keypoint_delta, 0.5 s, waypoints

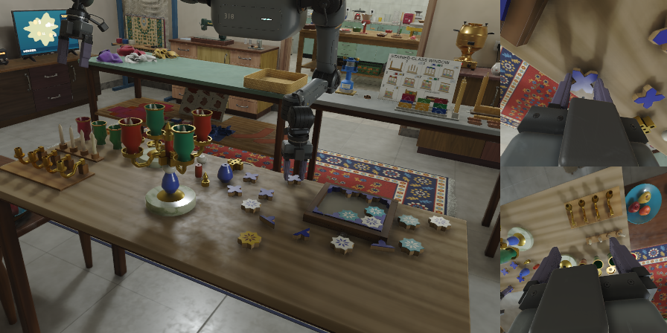R -549 248 1255, -13 95 -28, -86 3 51, 94. L 182 580 1192, 0 100 0, -99 0 -11, 44. Base. Camera 605, 2 42 91, 100 -6 0

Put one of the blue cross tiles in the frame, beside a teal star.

R500500500 L512463490505499499495499499 B500500500
